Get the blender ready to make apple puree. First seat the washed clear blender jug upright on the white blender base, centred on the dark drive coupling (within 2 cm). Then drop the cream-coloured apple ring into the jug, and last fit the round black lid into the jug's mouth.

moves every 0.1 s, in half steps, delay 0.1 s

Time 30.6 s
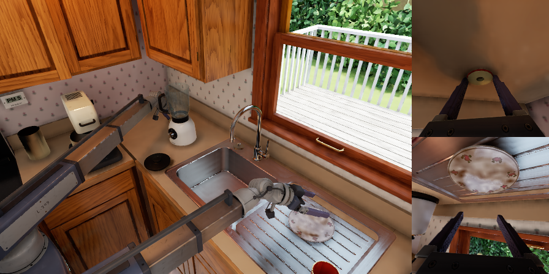C534 R588677403585550515482500598080e515646378 L442699597524585547411500545057e419646544

L499496498500500500497
hold
L499496498500500500497
hold
L499496498500500500497
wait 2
L500492497503500497497
L499488496507500497500
L494478489513500494500
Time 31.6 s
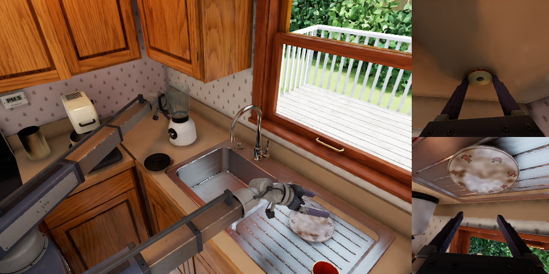C534 R588677403585550515482500598080e515646378 L442699597525584548411500545055e418646543

L490472478517500492500
L477472452517500492500
L465476428514500491500
L455480413511500494500
L454484411507500497500
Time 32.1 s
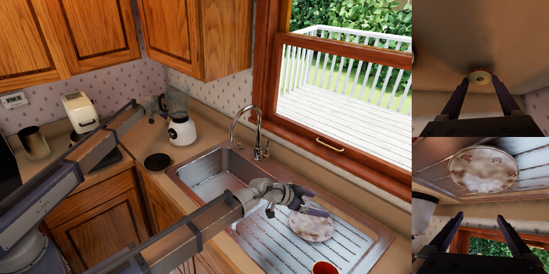C534 R588677403585550515482500598080e515646378 L437694587529576558411500545055e409646525

L459488417506500498500
L466490432505500496500
L477492452503500497500
L485494469
L493496485
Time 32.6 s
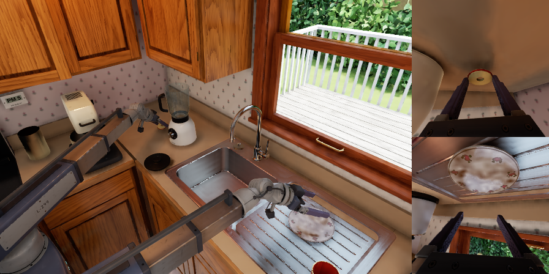C534 R588677403585550515482500598080e515646378 L428692570531573561411500545055e401646508

hold
hold
hold
R499496498 L499496498
R499490498e500492500 L499490498e500492500
R499482498e500484500 L499480498e500484500
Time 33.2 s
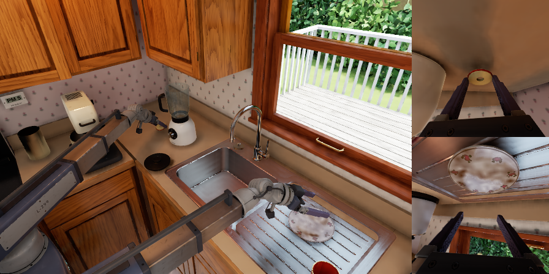C534 R588677403585550515482500598080e515646378 L428692569531573561411500545055e400646507

R500472497e501472502 L500468497e502472499
R500462497e501464502 L500460497e502464499
R500454500e501456502 L502452499e502456499
R500446500e498452501 L500444500e499452498
R499440498e496452501 L499438498e498452494
